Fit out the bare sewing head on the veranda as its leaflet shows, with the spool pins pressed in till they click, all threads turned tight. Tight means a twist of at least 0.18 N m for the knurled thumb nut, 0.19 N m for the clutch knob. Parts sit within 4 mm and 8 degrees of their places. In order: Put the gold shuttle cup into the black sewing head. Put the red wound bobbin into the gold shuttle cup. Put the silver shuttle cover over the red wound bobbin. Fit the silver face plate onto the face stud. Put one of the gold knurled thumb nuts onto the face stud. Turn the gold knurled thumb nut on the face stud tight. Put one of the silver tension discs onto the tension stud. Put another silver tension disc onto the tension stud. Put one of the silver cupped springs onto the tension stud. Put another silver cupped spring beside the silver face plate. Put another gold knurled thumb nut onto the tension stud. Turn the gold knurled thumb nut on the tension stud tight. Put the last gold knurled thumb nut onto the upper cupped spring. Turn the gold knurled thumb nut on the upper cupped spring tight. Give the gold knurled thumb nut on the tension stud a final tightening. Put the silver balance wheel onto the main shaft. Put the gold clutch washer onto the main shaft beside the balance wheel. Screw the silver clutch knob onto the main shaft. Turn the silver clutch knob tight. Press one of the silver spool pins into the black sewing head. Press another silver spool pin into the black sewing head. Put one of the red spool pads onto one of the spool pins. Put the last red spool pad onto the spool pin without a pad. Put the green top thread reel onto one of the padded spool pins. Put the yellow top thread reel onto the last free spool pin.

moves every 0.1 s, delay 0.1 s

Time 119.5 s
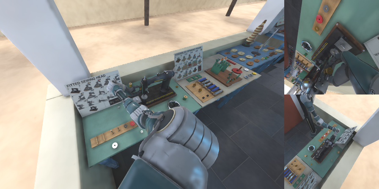C551 R496654384589499547506599490032t515523624i523571625m507571625r490541566l479539558e502622305 E443550

hold
hold
hold
Rt500503500i500497500m500496500
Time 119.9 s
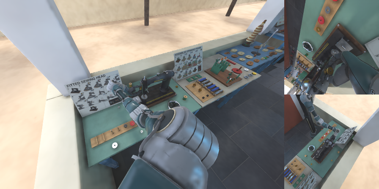C551 R496653385589500546506599490032t515523624i523571625m507571625r490540566l479539559e501622306 E443550

Rt500504500i500496500m500495500
Rt500504500i500496500m500495500
Rt500499500i500496500m500495500
Ri500496500m500495500
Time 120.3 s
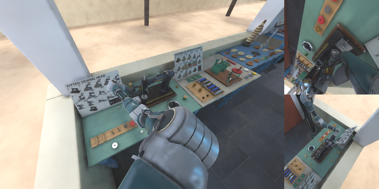C551 R496653385589500546506599490025t515526624i523566625m507565625r490540566l479539559e501622307 E443550

Ri500496500m500495500
Ri500496500m500497500
Ri500496500m500500499
Ri500496500
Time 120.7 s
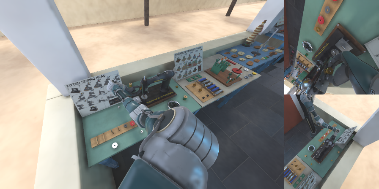C551 R496654384589500546506599490023t515524624i524562625m507562626r490540566l479539559e501622306 E443550

Rt500502500i500499500m500498499
Rt501509499i499497499m499494499r500500499l500500499
Rt501512498i499495498m499493498r500500497l501500497
R501499499504500502500t501510498
R501499499517500508500t501511497i499495498m500493497r500500497
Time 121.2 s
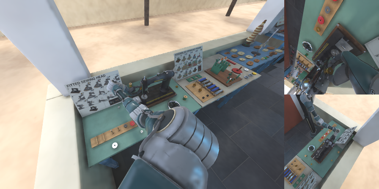C551 R496653384589500546506599490020t515526624i523561625m506561626r490540565l479539558e501622306 E443550

R501499499531500515500t501513497i499494498m500492497r500500497l500500498
R501499499542499521500t501514496l500500498
R500499498548499523500t501515496i499493498m499491496r500500497l500501498
R500499498550500525500t501517495i499492497m499489495r500500497l501501498
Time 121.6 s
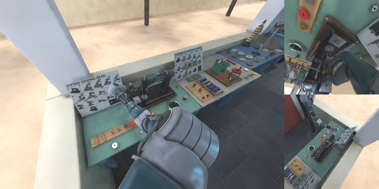C551 R496654385589500546486595528019t515527624i524560625m507561625r490540561l479540555e510628299 E443550

R501499498550500525500t502519495i498491497m499488495l500501498
R500499498551499525500r500501498l500501498
R500499498551499524500m500487494r500501498
R501499498550500524500t501517494l500501498
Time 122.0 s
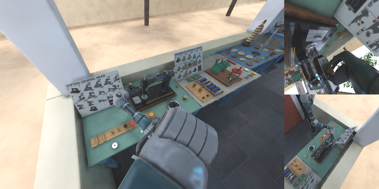C551 R496654385589500546459544580017t515529624i523560625m506562626r490540558l479541552e522634288 E443550

R501500498549500524500
R501500498550500524500i499490496r499501499
R501500498549500524500
R501500497543500521500
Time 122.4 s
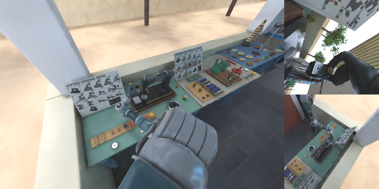C551 R495654385589500546458458580017t515529624i524560625m507563626r490541556l478542551e519633291 E443550

R501500497536501518500t501516495i498491497r500502499
R501500497531501515500
R501500497520501510500
R501500497509501504500
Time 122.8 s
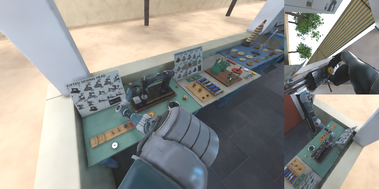C551 R495653385588499547474416548017t514529623i524560625m507563626r490543556l478542551e506627299 E443550

hold
hold
R500500496497501499500t502513497i498493498m499488495
R500500496494501498500t501505499i499497499m500495498
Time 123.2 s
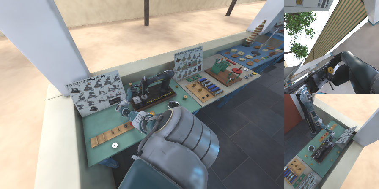C551 R495653385588499547475414544017t514529623i524560625m507563626r490543556l478542550e505627299 E443550

R500501496487501494500t500499500i500501500m500501500
R500501496477501488500
R501501497465501482500t499498500i500501500m500501500
R501500497456501477500t499497500i500501500m500501500
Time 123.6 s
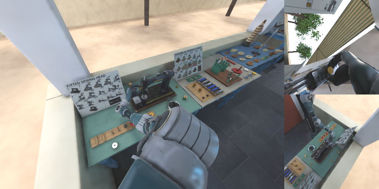C551 R495654385589500547469426559021t515528624i524563625m507565626r490543556l478542550e512630296 E443550

R501500498452500475500t500495500i500505499m500505499r500499501l500500501
R501499498451500475500i500508499m500507498r500498504l500498504e518504488
R500499498451500475500m500506499l501497504
R500499499451499475500t501500501i500503501m500502500r500499507l500499504e496499503
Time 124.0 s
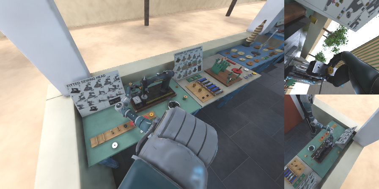C551 R495654385589500545455499589032t514523624i524569625m507571625r490541558l478541553e523635288 E443550

R500499499450499475500t501500501r500499505l500500502
R500498499449500474500m500498500r500499504l500500502
R500498498449500474500r500500502
R500499498449500474500r500500502l500500502
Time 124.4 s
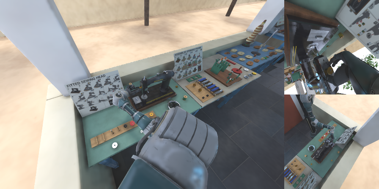C551 R495654385589499546465564568033t515523625i524571626m507572625r490540564l478540556e518633291 E443550

R501499499448500475500
R502498500449501475500l501500502
R502497499463501482500
R501498499483501492500
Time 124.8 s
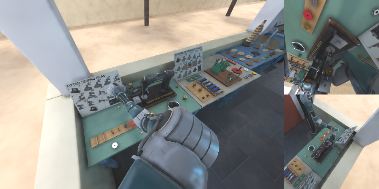C551 R495654385588499547502600497033t515523625i524571626m507571625r490540566l479540558e502622306 E443550

R501499497l500500501
hold
Rt500502500i499498500
Rt500506500i499494500m500495500
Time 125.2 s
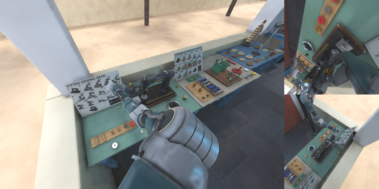C551 R496653384589500546506599489033t515523625i524570626m507571625r490540566l479539559e501622306 E443550

Ri500494500
R501499499t500505500i500494500m500495500
Rt500500499i500494499m500495500
R501500499i500494499m500495500
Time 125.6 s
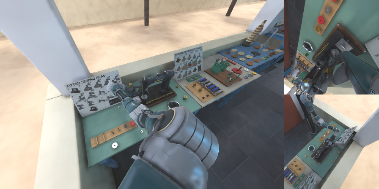C551 R496653385589500546506599490024t515526625i524564626m507566625r490540566l479539559e501622306 E443550

Ri500496500m500495500
Ri500501500m500495500
Rt500506499i499498499m499498499
Rt501514497i499494498m499495497r500500498l500500498
Rt501516496i499492497m499494496r500500497
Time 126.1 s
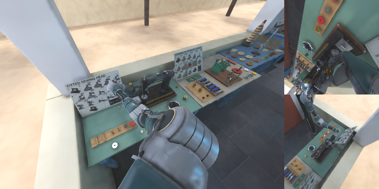C551 R496654385589500546506599490021t515525624i524561625m507561626r490540566l479539559e501621306 E443550

R500499499510500505500m500493497l501500497
R500499499524500512500r500500497
R500499498537499518500t500516496i498492498m500492497r500500497l501501498
R500499499545499522500t501517496m499491497l501500498
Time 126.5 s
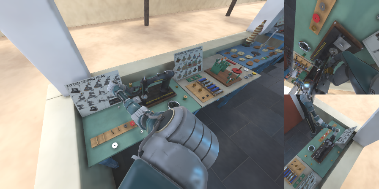C551 R496654385589500546494599512018t515527624i524560625m507562625r490540562l479540556e508627300 E443550

R500499499550500524500t501519495i498491497m499490496r500500497l500500498
R500499499551500525500t502520494i498490496m499489495l500500498
R500499499551499525500t502519494r500501497l500500498
R500499498551499525500l500501498
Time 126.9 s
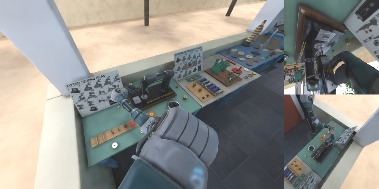C551 R496654385589500545467568565017t515528624i524560625m506562625r490540559l479540554e517633292 E443550

R500499498550500525500l500501498
R500499498549500524500m500488495r499501499
R500499498549500524500
R501500498550500524500
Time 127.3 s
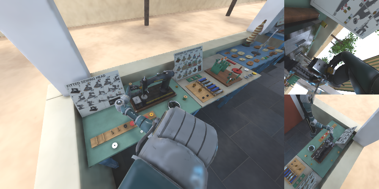C551 R495654385589500546454486588017t515529624i524560625m506562625r490541557l478541551e523634288 E443550

R501500497546500522500r500501499l500501499
R501500497539501519500
R501500497534501517500
R501500497527501513500
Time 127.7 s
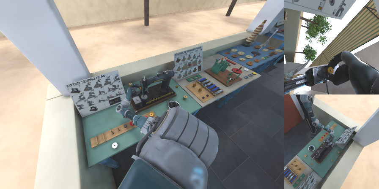C551 R495654385588500547468426560017t515529624i524560625m507563626r490542556l478542551e510630296 E443550

R501500497514501507500
hold
hold
R500500496498502499500t502514496i499492497m499489495r500501500
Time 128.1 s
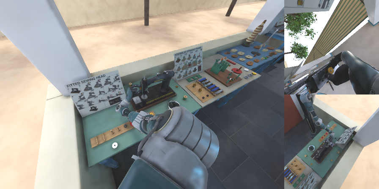C551 R495653386588499548475414545017t514529624i524560625m507563626r490542556l478542551e505627300 E443550

R500500495495502498500t501505499i499497499m500496499
R500500496487501494500t500499500i500501500m500501500r500499500
R501501496477501489500r500499500
R501500496465501482500t499498500i500501500m500501500
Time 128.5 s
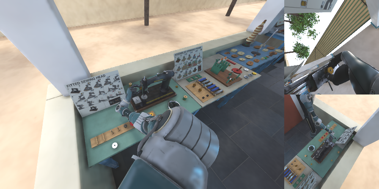C551 R495654385588500547472419552019t515528624i524561625m506564626r490543556l478542551e508629297 E443550

R501500497456501477500t499498500i500501500m500501500
R501499498452501475500t500495500i500505500m500505499r500500501l500500501
R501499498451500474500i499508499m500507498r500500503l500498503e516505487
R501499498451500475500m500505499r500499503l501497504e508501497
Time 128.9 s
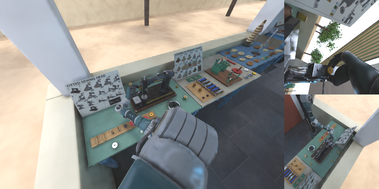C551 R495654385589500546456470585025t514526624i524564625m506567626r490542556l478542551e521634289 E443550

R501499498451500475500i500504500m500501500r500499507l500499504
R501499499450500475500r500499505l501500503
R500499499449500475500r500500504l500500502
R500498499449500475500r500500502l500500502
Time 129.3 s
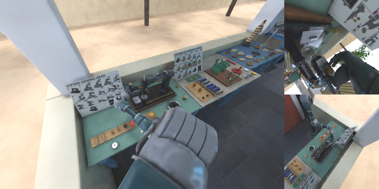C551 R495654385589499546460547578033t515523624i524571625m506571625r490540563l478540555e520634289 E443550

R500498499449500474500r500500502l500500502
R501498499449500474500r500500502
R502498499449501475500l501500502
R502498499463501482500
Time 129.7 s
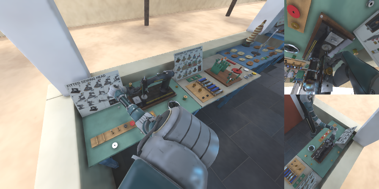C551 R495654385588499547494599514033t515523624i524571625m506571625r490540566l478540558e504625303 E443550

R501498499483500492500
Rl500499501
hold
Rm500499500
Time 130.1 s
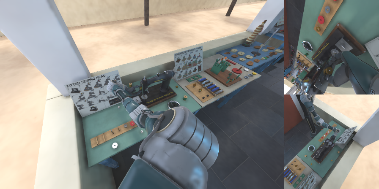C551 R496653385588499547506599490033t515523624i524571625m506571625r490541566l479540559e501622306 E443550

Rt500504500i500496500m500495500
hold
Ri500496500m500495500
R501499498t500498500i500496500m500495500
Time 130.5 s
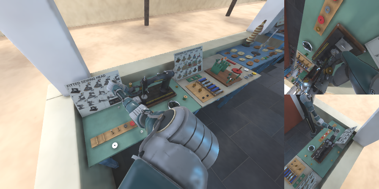C551 R496654385588500547506599490027t515525624i524568625m506567625r490541566l479539560e501622306 E443550

Ri500496500m500495500
Ri500495500m500495500
Ri500495500m500497500
Ri500495500m500500499
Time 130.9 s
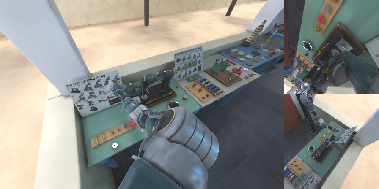C551 R496654385588500547506599490024t515524624i524563625m506562626r490541566l479539560e501622306 E443550

Ri500495500
Rt501506499i499498499m500496498l500500499
Rt501514497i498494497m499492497r500500497l501500498
Rt502520495i498491496m499488496l501500497
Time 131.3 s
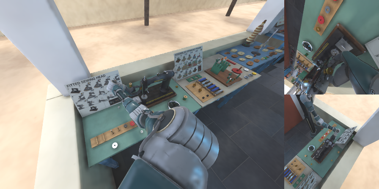C551 R496654385588500547506599490021t515525624i524560626m506561625r490540566l478539559e501622306 E443550

Rt501515497i499492498m499491497r500500497
Rt501512497i499494498m500492497r500500497l501500497
R500499499510500505500r500500497
R500499499524500512500r500500497l501500498
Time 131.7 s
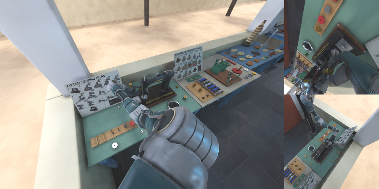C551 R496654385588500547505599491018t515527624i524560625m506561625r490540562l479539556e502623305 E443550

R501499499537500518500t500512497r500500497l500500498
R501499499545500523500l500500498
R500499499549500525500t500514496i499493498m500490496r500501497l500501498
R500499498551500525500t501517495i498492497m499489495
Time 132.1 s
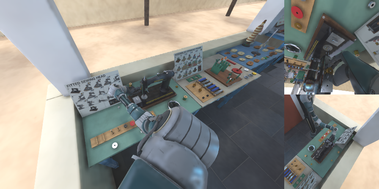C551 R496654385589500546477587543018t515527624i524560625m506561625r491540559l479539553e514631294 E443550

R501499498551500524500t501518495i498491497m499488495l500501499
R501499498551499524500r499501499l500501499
R500499498551499524500
R500499498550500524500r499501499l500501499
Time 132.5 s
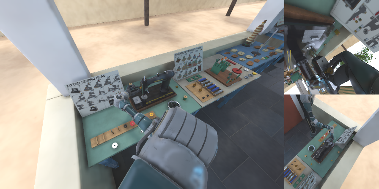C551 R495654385589500546457535584018t515528624i523560625m506561625r490541557l479540552e522634287 E443550

R501499497549500524500
R501500497550500524500
R501500497546500522500
R501500497539500519500t501515495m500486493r500501499
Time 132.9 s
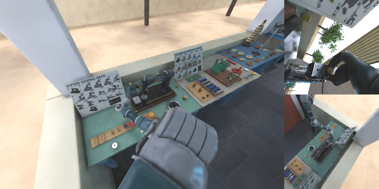C551 R495654385589500546458457580017t515529623i524560625m506562626r490542556l478541551e521634290 E443550

R501501497534501517500
R501501497527501513500
R501500497514501507500
hold
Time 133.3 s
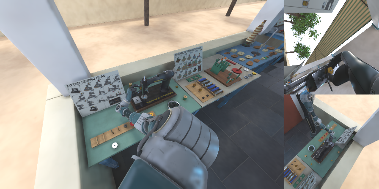C551 R495653386588499547474416548018t514529623i524560625m507563626r490543556l478541551e506628299 E443550

hold
R501501496498501499500t502513497i499493498m499488495
R500501496495501497500t501505499i500497499m499495498
R500501496487501493500t500499500i500501500m500501500
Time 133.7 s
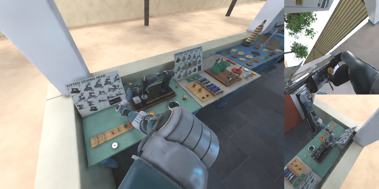C551 R495653385588500547475415546018t514528623i524560625m507562625r490543556l478541551e506627299 E443550

R500501496477501489500t499499500
R501501496466501483500t499498500i499502500m501501500
R501500497459501479500t499497500i499501500m500501500
R501500498456500477500t500495500i500505499m500505499r500500501l500500501
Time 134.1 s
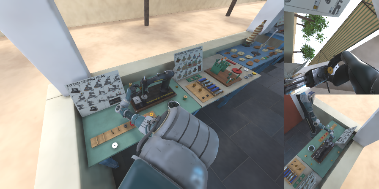C551 R495654385589501546465436568022t514527623i524563626m507565626r490543556l478541551e515632293 E443550

R501500498455500476500t501496500i500508499m500506499r500499504l500499503
R501499498454500476500t501498501r500497505e507503492
R500499499455500477500t501500501i500504500m499502500r500498506l501498506
R501499500455500477500r500499503l500500503
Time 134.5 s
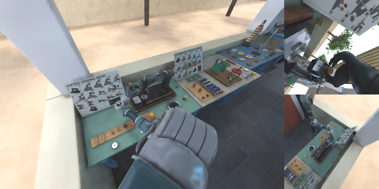C551 R495654385589500546455512588034t514522624i524571625m507572625r490540560l478540554e522635287 E443550

R501499499458499479500r500500502l500500503
R501498499473499487500m500499500r500500502l500500502
R501498498489500495500l501499503
Rr500500502
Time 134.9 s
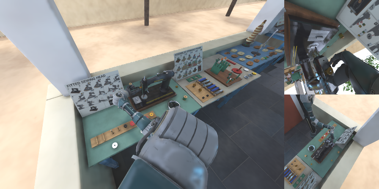C551 R495654385588500547463559571033t514523624i524571625m506571625r490540563l478540557e518634289 E443550

R500499499500500500500r500500502
R500500499t501503500i500499500m500497500
Rt501505500i500497500m500495500
Rt500505500i500497501m500495500
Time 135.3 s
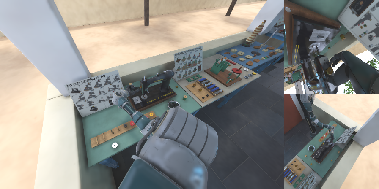C551 R495654385589500546464561570032t515524624i524571625m506570625r490540566l479539560e517634289 E443550

Rt500505500i500497501m500495500
Rt500499500i500496500m500495500
Ri500494500m500495500
Ri500494500m500500499
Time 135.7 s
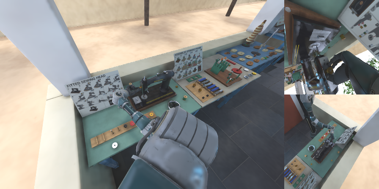C551 R495654385589500546464561570024t515527625i524567626m506564626r490540566l479539560e517634289 E443550

Ri500495500m500501500
Ri500494500
Ri500494500
Rt500505499i499497499m500498499
